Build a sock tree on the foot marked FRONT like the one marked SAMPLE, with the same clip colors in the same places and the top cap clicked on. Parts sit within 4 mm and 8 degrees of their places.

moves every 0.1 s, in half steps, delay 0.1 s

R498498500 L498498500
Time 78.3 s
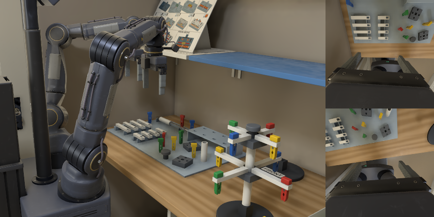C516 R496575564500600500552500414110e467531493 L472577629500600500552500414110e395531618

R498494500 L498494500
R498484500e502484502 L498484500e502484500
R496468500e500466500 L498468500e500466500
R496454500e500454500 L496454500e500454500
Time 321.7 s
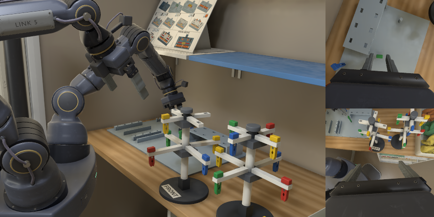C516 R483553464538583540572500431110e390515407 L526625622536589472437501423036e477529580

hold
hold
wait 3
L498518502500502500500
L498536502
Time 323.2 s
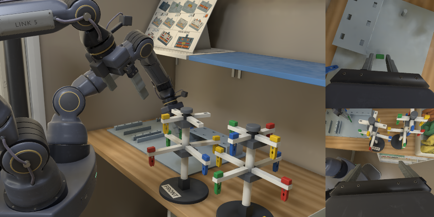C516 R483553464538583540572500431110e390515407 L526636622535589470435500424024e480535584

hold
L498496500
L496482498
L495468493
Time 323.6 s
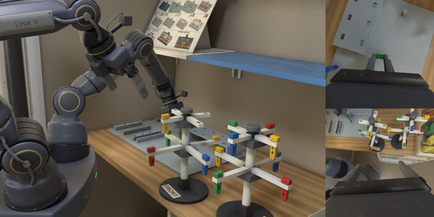C516 R483553465538583540572500431110e390515407 L526635622535589470436500424023e479534583

L489454473e484464468
L484444448
L481434421
L481424403
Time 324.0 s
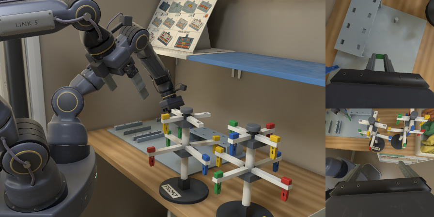C516 R483553464538583540572500431110e390515407 L524624612535589471436500424023e473523575

L486422396e434426432
L490424394500502502500
L496424395500508502500
L499422393500512502500
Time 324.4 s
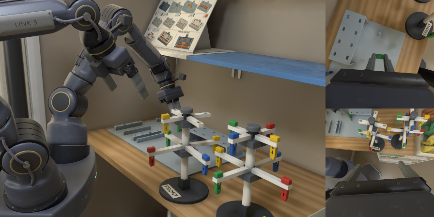C516 R483553464538583540572500431110e390515407 L522610592535589471435500424023e462512565

L504424398498516502500e440468463
L508424396498520502500e454476466
L515420395498524502500e463484469
L518422397498524504500
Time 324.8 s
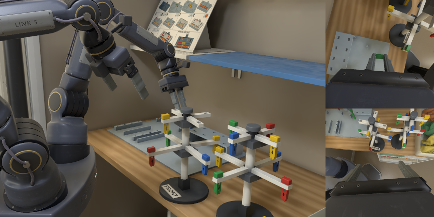C516 R483553464538583540572500431110e390515407 L523594571530589466426499433023e448504557

L526420398498522504500
L530424401498522502500
L536426402498522502500
L542428402498522502500e533510456
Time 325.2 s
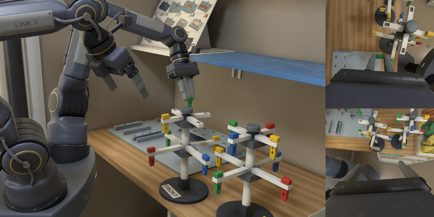C516 R483553464538583540572500431110e390515407 L529578549522590461416497446023e444502551

L545440411498518502500e540514452
L542454420498512500500e539516458
L530474437498506500500e530514469
L518492454e519510476
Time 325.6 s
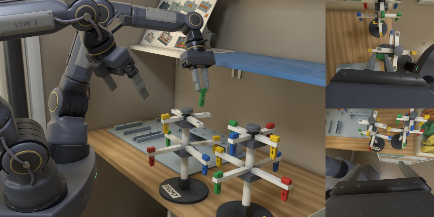C516 R483553464538583540572500431110e390515407 L538566531516590459411495455023e451505542

L509504475
L501510492
hold
L498502502
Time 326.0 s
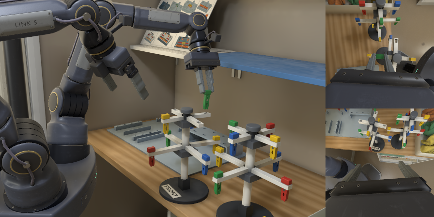C516 R483553464538583540572500431110e390515407 L540567526516589458411495456023e454506539

hold
L498500502
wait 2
L496498503
L495498505
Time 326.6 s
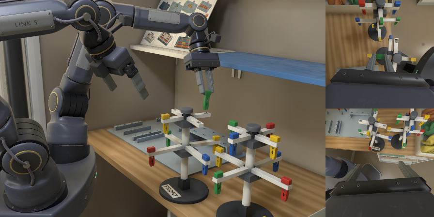C516 R483553464538583540572500431110e390515407 L540568526516589458411495456023e454506539

hold
L498500504
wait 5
L500500504
L502504504498502496500
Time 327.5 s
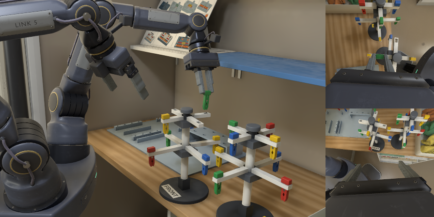C516 R483553464538583540572500431110e390515407 L540568526516589458411495456023e454506539

L502508504
L500510504
L500510504500500498500
L498510502
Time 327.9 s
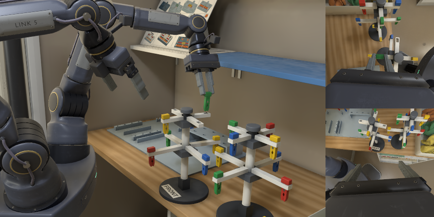C516 R483553464538583540572500431110e390515407 L541569527517589457410497456023e454506540

L498510502
L498510504
L498510504
L496510503
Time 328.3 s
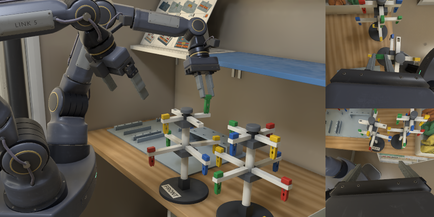C516 R483553464538583540572500431110e390515407 L541571527518589458410497456023e454506540

L496510502
L498508502
L498506502
hold
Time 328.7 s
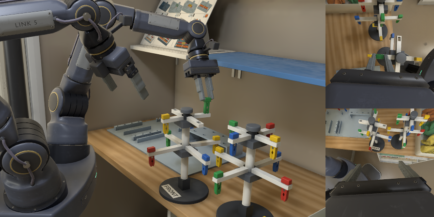C516 R483553464538583540572500431110e390515407 L541574527518589458410497456023e454506540

hold
hold
L498522502
L496542502
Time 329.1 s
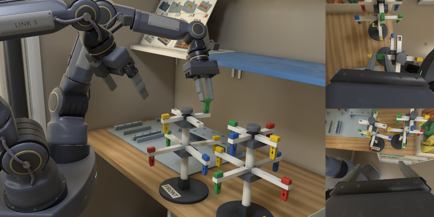C516 R483553464538583540572500431110e390515407 L541574527518589458410497456023e454506540

L496546502e513506491
L496532502500500500510e509506491
L498518502e507504495
Le504502498
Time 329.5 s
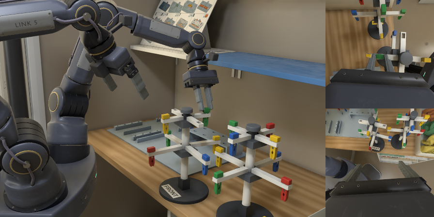C516 R483553464538583540572500431110e390515407 L540583527518589458410497456024e456507539

hold
L498496504
L493480511
L489466523
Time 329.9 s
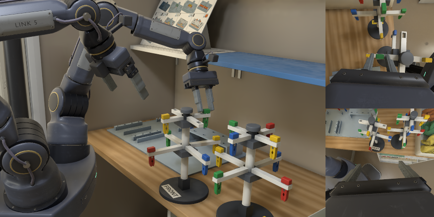C516 R483553464538583540572500431110e390515407 L540583527517589458410497457033e456507539

L481474544498498500500
L476492564498494500500
L477516594498482498500e482492534
L480530616495466495500e481492538
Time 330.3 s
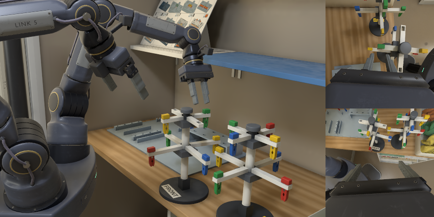C516 R483553464538583540572500431110e390515407 L537579537519589458411497454033e453505544

L483540625493452493500e481494540
L487544629493444491497e485496539
L493546628493440491500e494500534
L496546632495438489500e504502531
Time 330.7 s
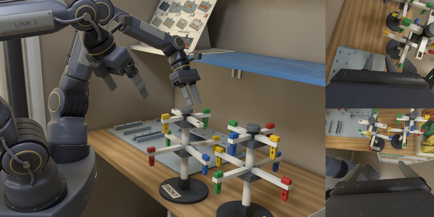C516 R483553464538583540572500431110e390515407 L534588563538585463433498426033e449504552

L501546631497440490500e513506528
L501546631497440490500e523512527
L504548633497438490497e533518526
L506546636499440488496e541522527
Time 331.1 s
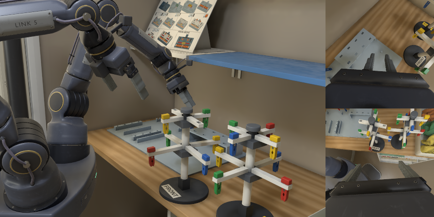C516 R483553464538583540572500431110e390515407 L535599593558580485476499403027e453506560

L506546634501450490500e553530532
L508548636501460492500e564542542
L510548634500478496500e572556551
L512548632500492498500e573570563
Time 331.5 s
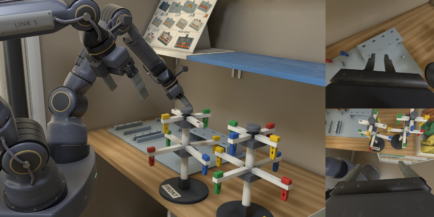C516 R483553464538583540572500431110e390515407 L536608618564577502504500400026e461512566

L515546629e566580570
L517548629e559590576
L518544617e546588574
L516538601e530582566
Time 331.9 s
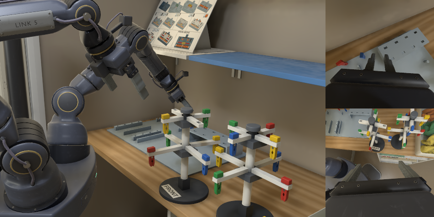C516 R483553465538583540572500431110e390515407 L540619648564577503505499400026e477532584

L513528580e520570553
L508520555
L504512531
L502506514
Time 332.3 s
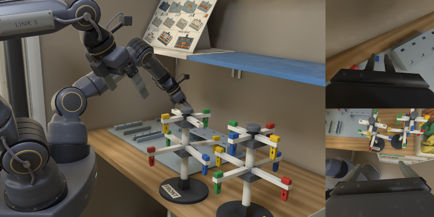C516 R483553465538583540572500431110e390515407 L541624660564577503505499400026e480543592

L502502504
hold
hold
hold
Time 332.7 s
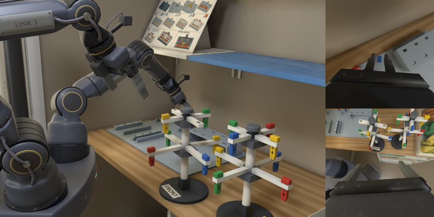C516 R483553465538583540572500431110e390515407 L542624661564577503505500400026e480545594

hold
hold
L498496496
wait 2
L498500500
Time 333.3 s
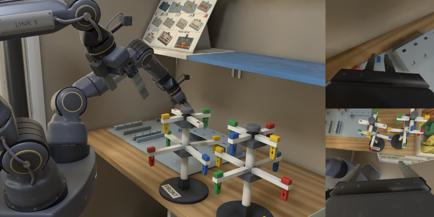C516 R483553465538583540572500431110e390515407 L542624661564577503505500400026e480544593

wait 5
L496516500502494500500
L496534502502492500500
L496544502500494500500
L496540503500496500500
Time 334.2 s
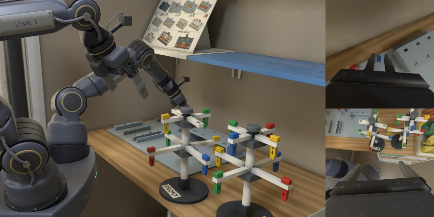C516 R483553464538583540572500431110e390515407 L542628661564577506508500400026e481545593

L498532500
L500522498500500500482
L498512500
hold
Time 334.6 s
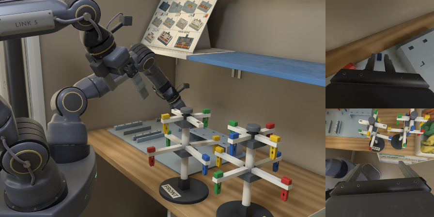C516 R483553465538583540572500431110e390515407 L542635661564577506510500400026e482548594

hold
hold
hold
L498496500
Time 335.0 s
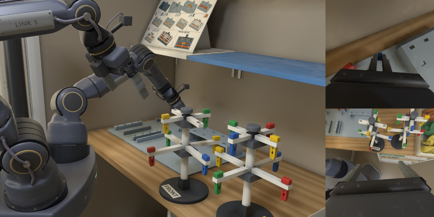C516 R483553465538583540572500431110e390515407 L542635661564577506509500400013e482549595

L496478498
L493456489500500498495
L485440460e491442461
L478438427500500500500
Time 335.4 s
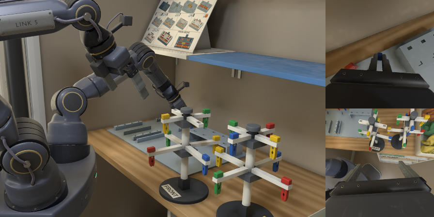C516 R483553465538583540572500431110e390515407 L541631660564576507510501400013e481545593

L476434398
L474438384
L474442376500502502500
L476444376500508500500e438418432
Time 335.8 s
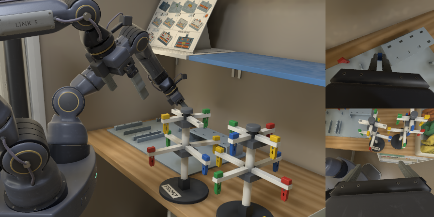C516 R483553464538583540572500431110e390515407 L537618641564576507510501400013e474527580

L477442374500522500500e430430445
L477442374498538500500e424442463
L478442377498550500500e424456477
L480442377498556498500e427464485
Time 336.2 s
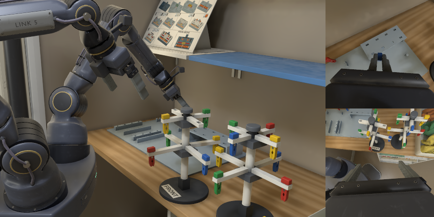C516 R483553464538583540572500431110e390515407 L532606615565576498495501400013e459511568

L480440377498558498500e430470492
L478438379498560498500e436476496
L478436379498560500500
L476434378500560500500
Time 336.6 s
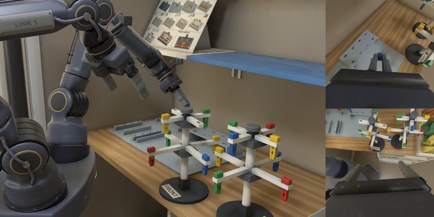C516 R483553464538583540572500431110e390515407 L529594590560575472456501410013e444504566

L476432378498562498500
L474430382498560498500
L474430384498554500500
L473430386498546500500
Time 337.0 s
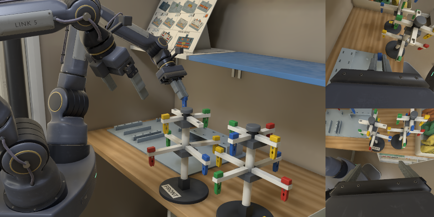C516 R483553464538583540572500431110e390515407 L524579562541574447420501440013e432502569

L473436392498530500500
L473446404498514500500
L471464424
L474484451
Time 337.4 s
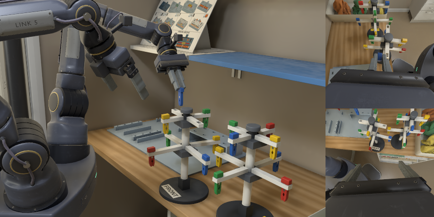C516 R483553464538583540572500431110e390515407 L519568542530574440411500455013e426503572

L481500474
L491506491
L494506499
hold
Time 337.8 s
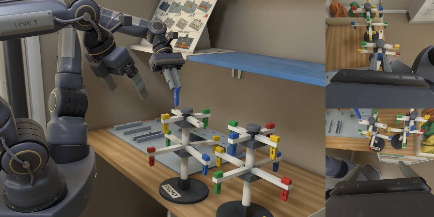C516 R483553464538583540572500431110e390515407 L516567535530574440410500455013e422504576

hold
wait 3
L498500504
L497500506
hold
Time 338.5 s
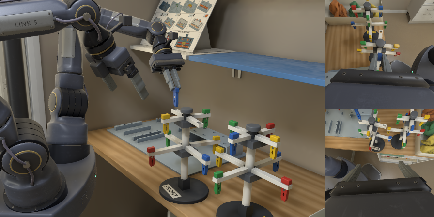C516 R483553464538583540572500431110e390515407 L515567535530574440410500455013e422504576

hold
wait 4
L498502502
L496506502
L496510502
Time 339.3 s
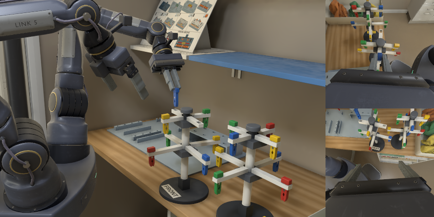C516 R483553464538583540572500431110e390515407 L515567535530574440410500456013e422504576

L496510502
L498510502
L498508502
L498508502
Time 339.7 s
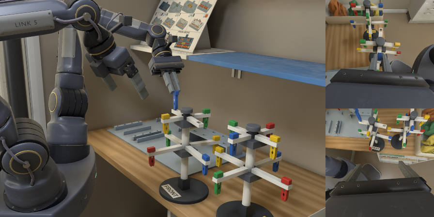C516 R483553464538583540572500431110e390515407 L515570535530574440410500456013e422504575

L498510502
L498510502
L498510502
L498510502
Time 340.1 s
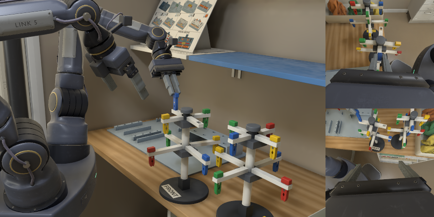C516 R483553464538583540572500431110e390515407 L515572535530574440410500456013e423503574

L498510502
L498506502
hold
L498500502
